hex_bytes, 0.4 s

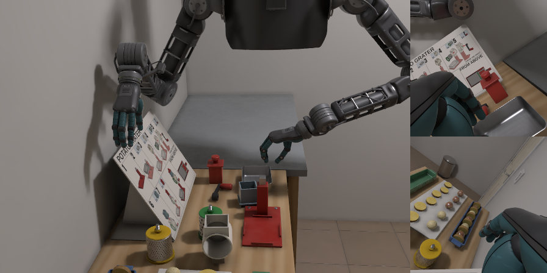R -213 431 1118, 0 100 0, -14 0 -99, 96, tips 15 -12 123, 21 106 124, 4 106 125, -13 107 122. L 199 637 1372, -30 95 8, 95 31 -10, 23, tips 15 -28 124, 21 -66 126, 4 -66 125, -12 -67 122. Base. Camera 749, -2 37 93, 100 5 0

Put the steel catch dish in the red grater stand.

8008008008008008000008008008008008008008008008008008008008F285F925843813984C12800800800800800800800800800800800800800800800
